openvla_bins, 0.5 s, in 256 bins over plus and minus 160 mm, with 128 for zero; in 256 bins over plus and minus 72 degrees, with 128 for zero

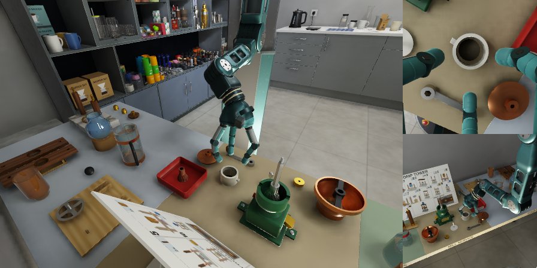R 90 64 550, -7 96 27, -81 -21 55, 65, tips 0 -41 153, 35 20 153, -35 20 152. Base. Camera 447, -3 -82 -56

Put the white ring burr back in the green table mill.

124 153 126 158 134 121 112 128 128 128 128 128 128 128 128 128 128 128 128
